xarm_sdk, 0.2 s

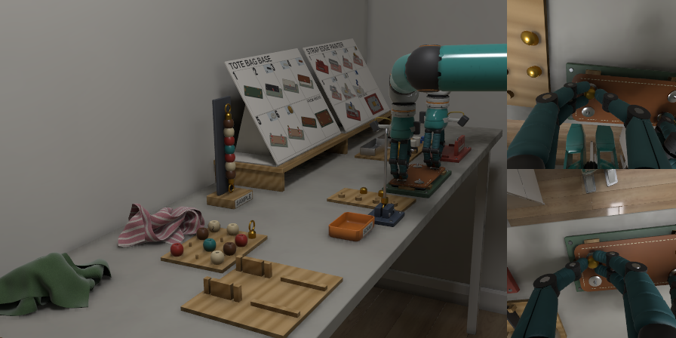R 386 -183 46, 0 1 -100, 23 97 1, 7, tips 0 -13 146, 12 10 146, -12 11 146. L 456 -49 46, -1 0 -100, -14 -99 0, 7, tips 0 13 145, 12 -10 147, -12 -11 146. Base. Camera 273 1489 484, 34 -90 -27, -94 -35 -3
right.set_servo_cartesian([385.5, -182.5, 45.9, 179.7, -0.4, 166.8])
right.set_gripper_position(45)
right.move_thumb(0.0, -13.0, 145.8)
right.move_index(11.5, 10.1, 146.3)
right.move_middle(-11.5, 11.4, 146.2)
left.set_servo_cartesian([456.5, -48.8, 46.4, 179.9, 0.3, -8.1])
left.set_gripper_position(45)
left.move_thumb(0.0, 13.0, 145.1)
left.move_index(11.5, -10.2, 146.5)
left.move_middle(-11.5, -11.5, 145.7)
base.move(0.0, 0.0, 0.0)

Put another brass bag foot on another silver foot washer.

right.set_servo_cartesian([385.7, -181.5, 45.0, 179.8, -0.4, 138.3])
right.set_gripper_position(0)
right.move_thumb(0.0, -2.4, 141.5)
right.move_index(11.5, 3.6, 143.6)
right.move_middle(-11.5, 1.8, 142.2)
left.set_servo_cartesian([455.4, -48.7, 45.4, 179.5, 0.2, -36.0])
left.set_gripper_position(0)
left.move_thumb(0.0, 2.8, 141.0)
left.move_index(11.5, -2.6, 143.6)
left.move_middle(-11.5, -4.2, 142.9)
base.move(0.1, 0.2, 0.0)
